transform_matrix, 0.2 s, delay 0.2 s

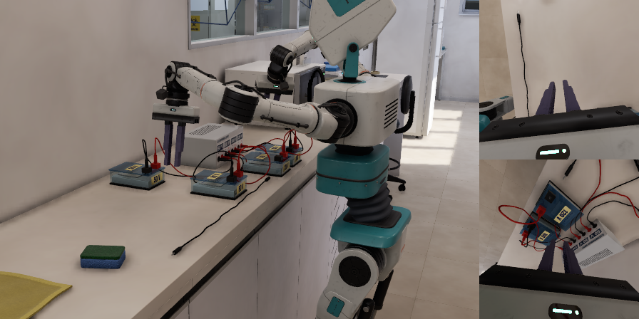R 408 -136 1126, 33 -33 -88, 82 57 9, 20. L 465 404 1078, 0 17 -99, 98 18 3, 20. Base. Camera -443 1765 1538, 44 -86 -27, -89 -45 1
right matrix: -0.473 0.818 0.327 0.408 0.753 0.568 -0.333 -0.136 -0.458 0.089 -0.884 1.126; gripper: 0.020
left matrix: -0.179 0.984 0.003 0.465 0.970 0.176 0.170 0.404 0.167 0.033 -0.985 1.078; gripper: 0.020
base: 0.000 0.000 0.000

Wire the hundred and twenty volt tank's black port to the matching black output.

right matrix: -0.303 0.930 0.206 0.380 0.824 0.365 -0.434 -0.071 -0.479 0.038 -0.877 1.121
left matrix: -0.152 0.988 -0.034 0.426 0.935 0.155 0.319 0.489 0.320 0.017 -0.947 1.056
